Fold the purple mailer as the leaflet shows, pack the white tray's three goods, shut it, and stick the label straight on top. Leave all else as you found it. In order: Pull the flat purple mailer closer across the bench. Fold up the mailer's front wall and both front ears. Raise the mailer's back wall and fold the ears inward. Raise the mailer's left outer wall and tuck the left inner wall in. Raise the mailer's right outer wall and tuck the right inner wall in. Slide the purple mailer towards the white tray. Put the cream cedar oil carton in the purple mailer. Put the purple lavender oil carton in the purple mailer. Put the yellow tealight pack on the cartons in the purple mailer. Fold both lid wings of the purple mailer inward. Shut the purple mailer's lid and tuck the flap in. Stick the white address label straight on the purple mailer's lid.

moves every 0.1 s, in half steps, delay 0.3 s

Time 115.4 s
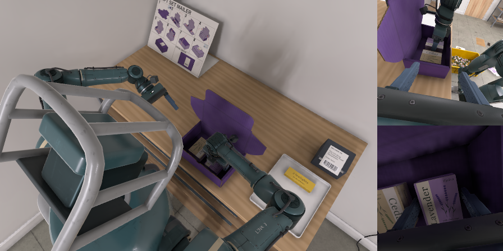C557 R526735358509599510574500433079e562667291 L475701393564550441432500427080e377650392

R539438462493474501500
R560464441490458501500
R577484424489448499500
R586494416489442499500
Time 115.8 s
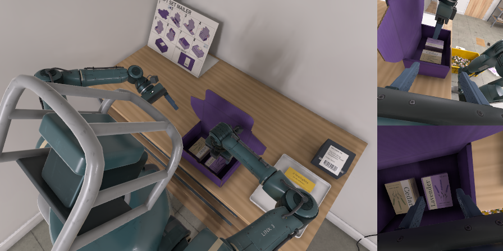C557 R532716352508599509582498443063e568657287 L475701393564550441432500427080e377650392

R588498415486440499500
R588498415486440499500
R590498429487440501500
R593498445489442499500e510476437
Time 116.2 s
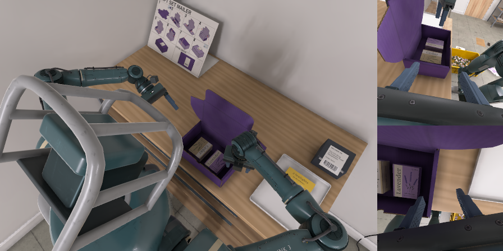C557 R547715337506600505597495476063e576653268 L475700393564550441432500427080e377650392

R598498468489444499500
R601500489489446499500
R606504512489448499500
R607504532490450498500
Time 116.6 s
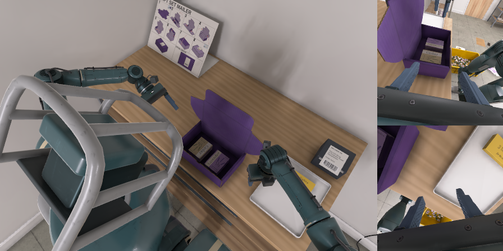C557 R567714325506600499598495518063e579649253 L475700392564550441432500427080e377650392

R610504546490452498500
R611504554490454498500
R604504552492458497500
R598504549493460498500
